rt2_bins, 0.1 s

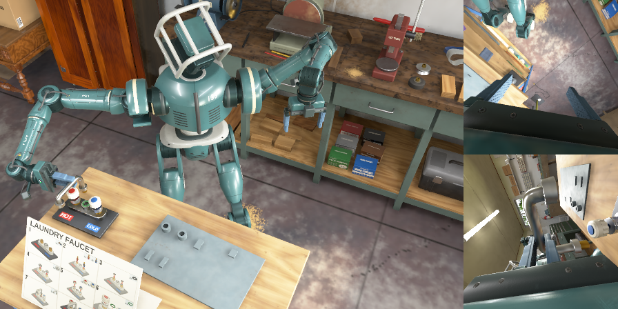R 339 -459 221, 40 92 0, -1 0 -100, 17. L 310 353 325, 0 0 -100, 0 100 0, 110. Base. Camera 1406 -73 1384, -68 11 -72, 16 99 -1

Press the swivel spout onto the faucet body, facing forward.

0 128 128 128 128 128 128 255 128 128 128 128 128 128 0 125 124 128
